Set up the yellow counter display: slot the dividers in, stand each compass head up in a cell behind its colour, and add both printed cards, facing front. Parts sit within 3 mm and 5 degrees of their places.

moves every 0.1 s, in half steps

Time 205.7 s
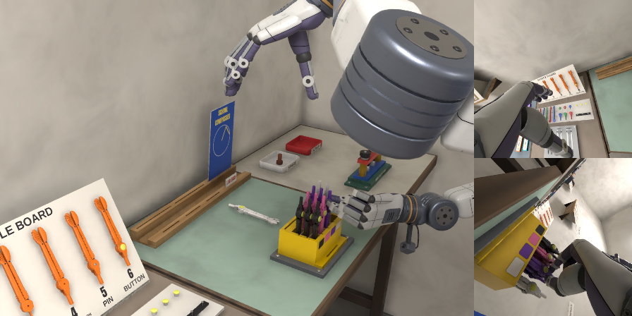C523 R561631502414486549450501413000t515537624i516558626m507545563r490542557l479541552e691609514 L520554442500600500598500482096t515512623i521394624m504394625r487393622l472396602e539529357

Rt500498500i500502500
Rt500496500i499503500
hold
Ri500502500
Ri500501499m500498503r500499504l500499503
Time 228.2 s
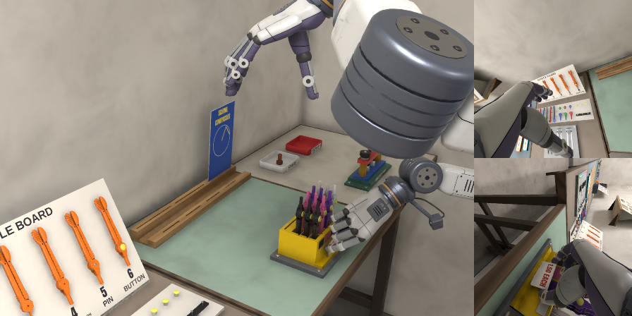C523 R563650495441568544449511415035t516511625i515580625m507543572r490541563l479539558e682621496 L520554442500600500598500482096t515512623i521394624m504394625r487393622l472396602e539529357

R498504501492500506500e508496506
R500508503489498506500t498502500e511492514
R501510504489498506500
R501510504
R500510503497500503500
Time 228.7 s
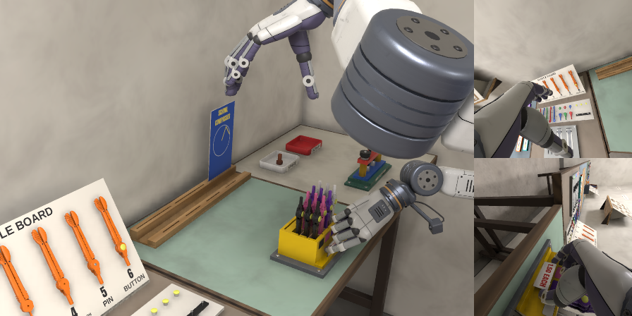C523 R563651495438568539449503414035t515511625i515580625m507543572r490541563l479539558e684619498 L520554442500600500598500482096t515512623i521394624m504394625r487393622l472396602e539529357

R498510501
hold
R497506500
hold
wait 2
Rt499501500i500499500
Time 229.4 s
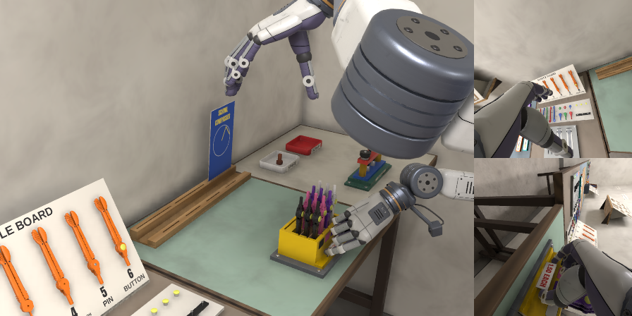C523 R563653495438568539448503414035t515511625i515580625m507543572r490541563l479539558e684619498 L520554442500600500598500482096t515512623i521394624m504394625r487393622l472396602e539529357

Rt500501500i500500501
Rt500498500i500502500
Rt500496500i500504500
hold
hold
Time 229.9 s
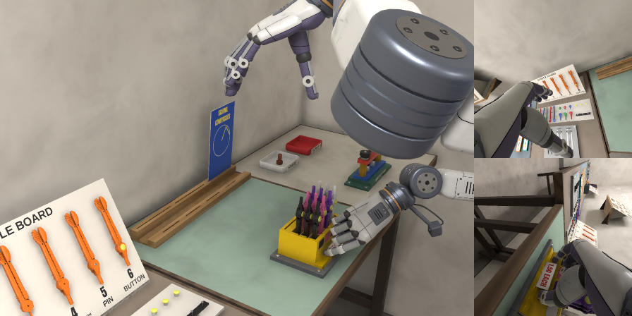C523 R563653495438568539449503414039t516509625i515583626m507543572r490541563l479539558e684619498 L520554442500600500598500482096t515512623i521394624m504394625r487393622l472396602e539529357

Rt499497500
hold
R501496502t498497500
R504488499
R507476496
R512466493
R515460490t500502500i500502500m500500501r500500501l500500501
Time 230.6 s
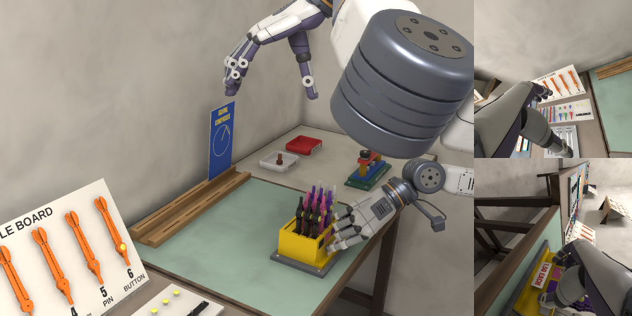C523 R564650494438568539449502414043t515505625i515584626m507543572r490541563l479539558e685619498 L520554442500600500598500482096t515512623i521394624m504394625r487393622l472396602e539529357

R517458489t500503500m500500502r500500502
R512466490l500500502
R506482495l500500501
Rr500499501
hold
hold
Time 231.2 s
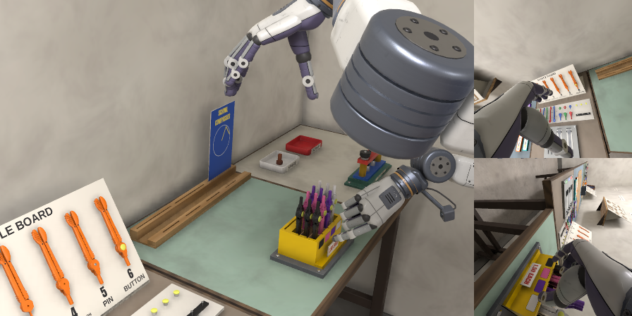C523 R566642493438568539449503414041t515508625i515586626m507543574r491540566l479539559e687618497 L520554442500600500598500482096t515512623i521394624m504394625r487393622l472396602e539529357

R503498503505500509500t500510500i500489500
R506494508511500520500e533480493
R509492511514500530500t500509500i500489500e546468499
R509490514518498535500t500509500i500487500e548462508
R511488517520498538500t500509500i500489500e545458523
